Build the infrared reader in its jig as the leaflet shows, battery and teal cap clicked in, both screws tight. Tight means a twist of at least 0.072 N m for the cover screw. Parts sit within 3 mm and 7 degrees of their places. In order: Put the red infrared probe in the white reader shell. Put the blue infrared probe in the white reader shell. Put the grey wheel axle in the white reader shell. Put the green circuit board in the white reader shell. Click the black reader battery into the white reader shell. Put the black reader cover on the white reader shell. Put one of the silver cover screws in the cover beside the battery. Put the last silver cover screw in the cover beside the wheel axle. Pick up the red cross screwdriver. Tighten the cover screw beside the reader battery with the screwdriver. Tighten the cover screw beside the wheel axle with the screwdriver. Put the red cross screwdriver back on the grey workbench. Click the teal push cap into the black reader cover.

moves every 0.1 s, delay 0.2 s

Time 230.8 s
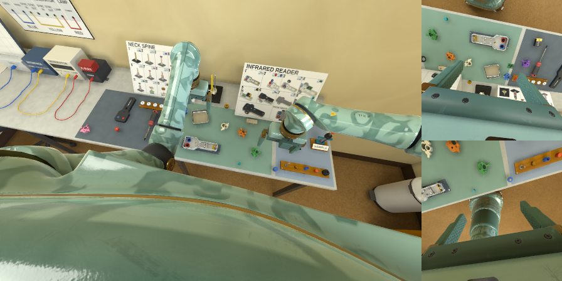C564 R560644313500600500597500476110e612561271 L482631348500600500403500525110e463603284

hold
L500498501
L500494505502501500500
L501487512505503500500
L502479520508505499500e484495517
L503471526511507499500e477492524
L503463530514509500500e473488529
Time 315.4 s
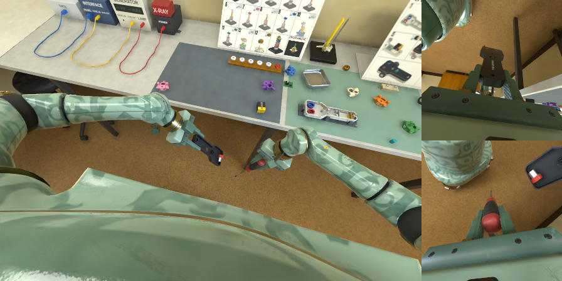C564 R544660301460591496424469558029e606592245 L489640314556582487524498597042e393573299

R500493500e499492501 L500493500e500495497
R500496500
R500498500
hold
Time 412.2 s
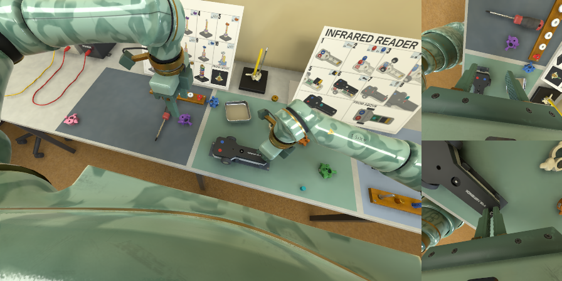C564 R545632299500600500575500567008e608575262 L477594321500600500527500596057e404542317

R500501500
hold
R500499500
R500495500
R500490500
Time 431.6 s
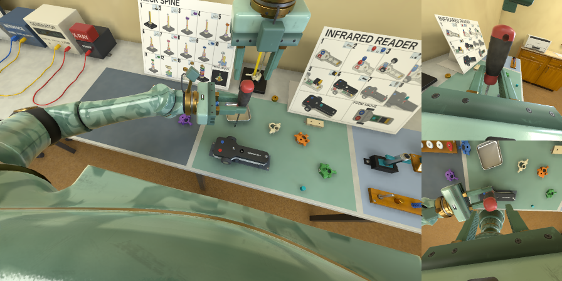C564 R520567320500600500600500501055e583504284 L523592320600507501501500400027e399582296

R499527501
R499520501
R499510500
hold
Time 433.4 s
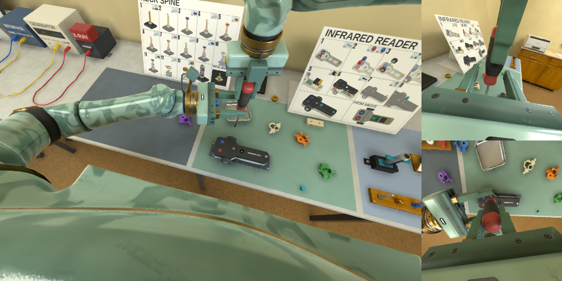C564 R520582321500600500600500502029e583513288 L523591320600507501501500400050e399581296

L469498499
L455496498
R502499497500499500500 L447496498
R514501487500492500500 L452496499e470493467
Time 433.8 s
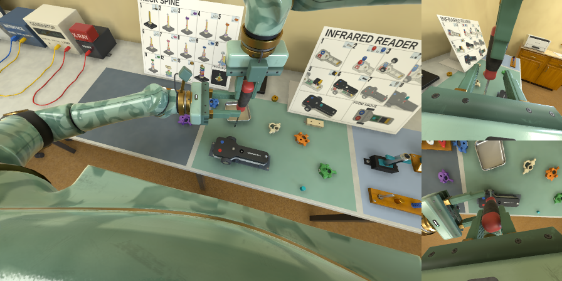C564 R520582321500600500600500502029e582512288 L516591320600507501501500400050e394581292

R529504475500484500500 L463497499e480498472
R543506463500477499500 L481498499e491501483
R550507456500473499500
R545506459500474499500 L500499499
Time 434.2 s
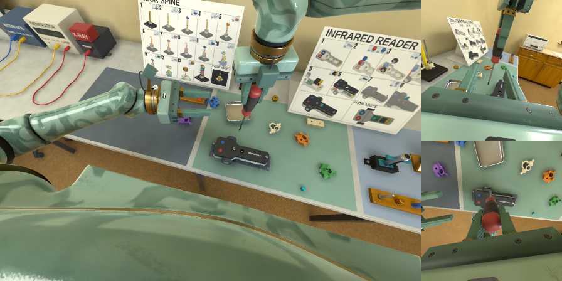C564 R526583316500600500599500513029e590512284 L497590320600507501501501400050e382577279

R536505467499479499500
R520502482499488499500
hold
hold
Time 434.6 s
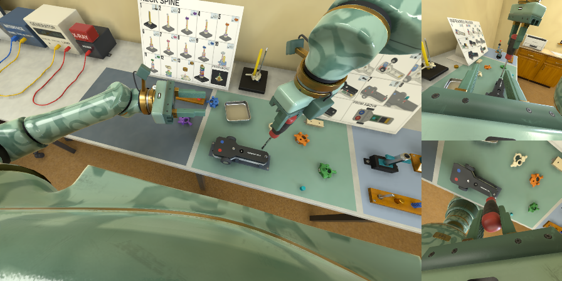C564 R543586301501600501589499546029e607511272 L495590319600507501501501400050e381578278

hold
hold
hold
R501499499
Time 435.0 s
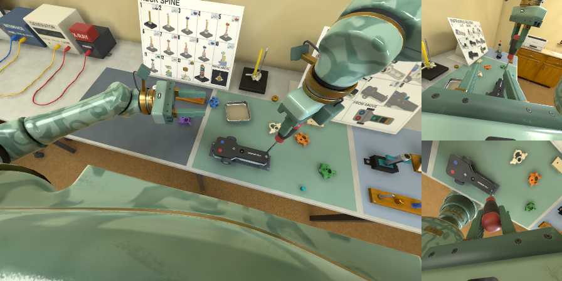C564 R545586299501600501587499550029e609511271 L495590319600507501501500400050e381578278

hold
hold
R500499500
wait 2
R500507499499500499500
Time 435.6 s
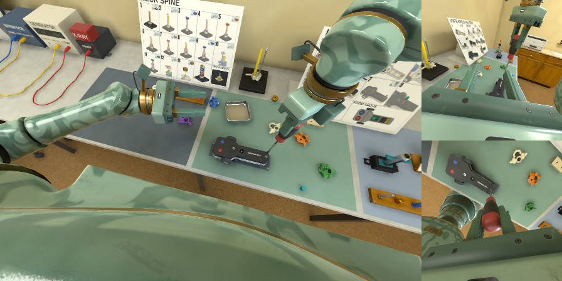C564 R546586299501600501587499550029e609511271 L495590319600507501501500400050e381578278

R501514499497500498500
R501516499
R500514499499505499500
R499508499500525500500
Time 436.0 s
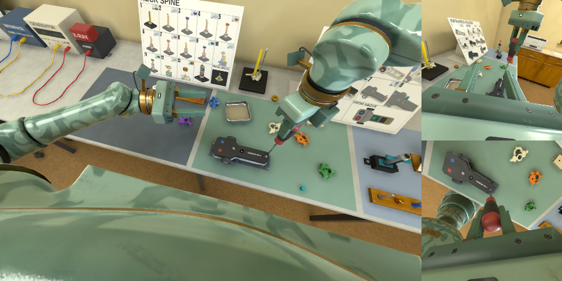C564 R546590299503600498587498550029e608512272 L495590319600507501501500400050e381578278

R500504499500548499500
R500504500500560500500
R500504500500562500500
R500504500500562500500
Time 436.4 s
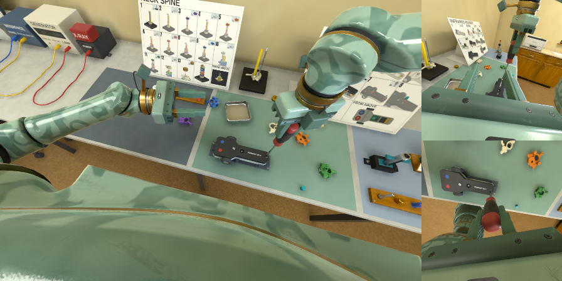C564 R546592299502600497600498506029e608515274 L495590320600507501501501400050e381578278

R500504500500563500500
R500504500501562500500e509520497
R500504500501562500500e508519497
R500503500501562501500
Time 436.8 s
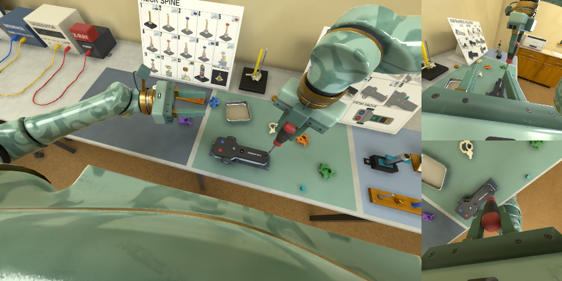C564 R545592299499600496567498426029e610520273 L495590319600507501501500400050e381578278

R500503501501563501500
R500503501501563500500
R500503501501562500500
R500503501501562501500
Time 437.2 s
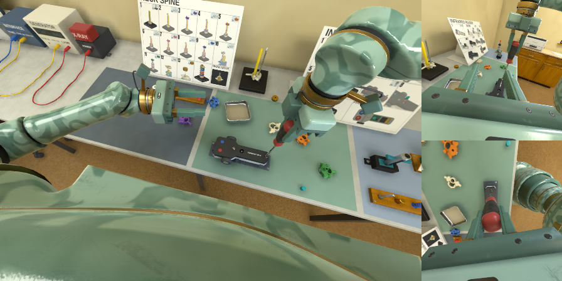C564 R545591299497600499483498401029e613526272 L495589319600507501501501400050e381578278

R500503501501562501500
R500503501501563500500
R500503501501562500500
R501503501501563500500
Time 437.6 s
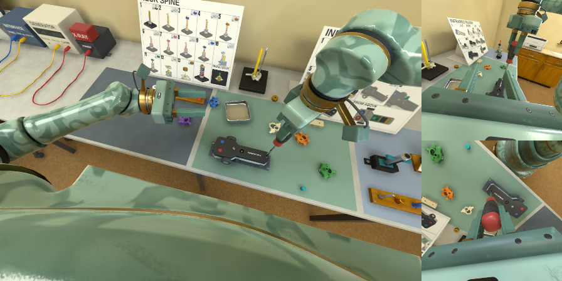C564 R545591299498600502413499451029e614531271 L495589319600507501501501400050e381578278

R501503501502562500500
R501504501502563500500
R500504501502563500500
R500504501501562500500
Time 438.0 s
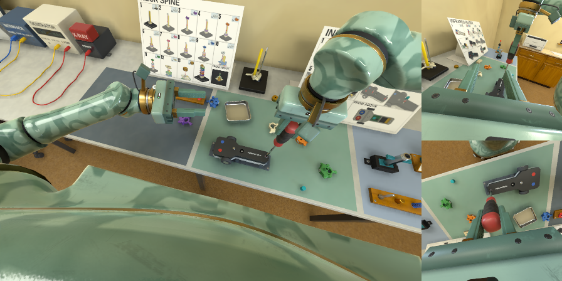C564 R546591299501600503408499538029e614537272 L495589319600507501501501400050e381578278

R500504501501563500500
R501504501502562500500
R501504501502563500500
R500504501502563500500
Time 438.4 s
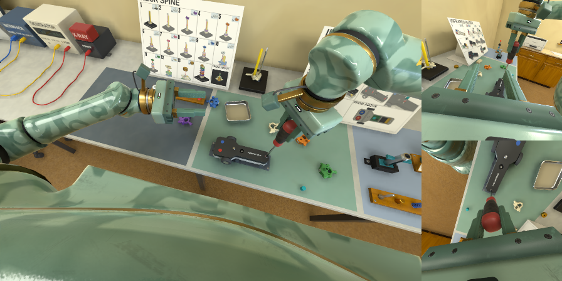C564 R546592299504600501472500596029e612543273 L495589319600507501501500400050e381578278

R500504501501563500500
R500504501502563500500
R500504501502559500500
R500503501501538500500
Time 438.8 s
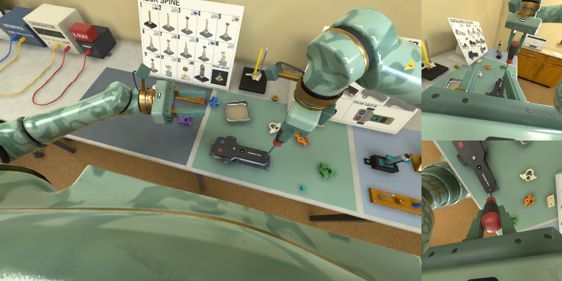C564 R546592299504600498558499581029e610550274 L495589319600507501501500400050e381578278

hold
hold
hold
R500498501501492500500
